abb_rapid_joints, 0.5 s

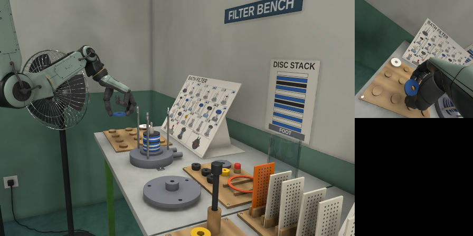R joints -77 0 112 -28 -87 47, 266 427 112, -1 1 -100, 91 42 0, 48, tips 20 22 149, 31 89 150, 8 90 150, -14 50 72. Torso joints 769. Base. Camera 657 -651 353, -13 97 -23, 99 13 1
MoveAbsJ [-76.8,-0.3,112.3,-28.0,-87.4,47.4], vmax, fine, tool0;
g_MoveTo 48.4;
Set_thumb [19.8,21.8,148.5];
Set_index [30.6,88.6,149.9];
Set_middle [8.3,90.0,149.7];
Set_ring [-13.7,49.5,71.9];
Set_torso [769.2];
Set_base [0.0,0.0,0.0];

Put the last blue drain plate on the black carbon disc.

MoveAbsJ [-64.7,-2.3,124.0,-27.7,-95.4,40.3], vmax, fine, tool0;
g_MoveTo 33.9;
Set_thumb [20.7,35.3,146.6];
Set_index [29.8,82.5,149.0];
Set_middle [8.2,82.5,148.0];
Set_ring [-13.7,50.7,68.3];
Set_base [0.2,0.0,0.0];
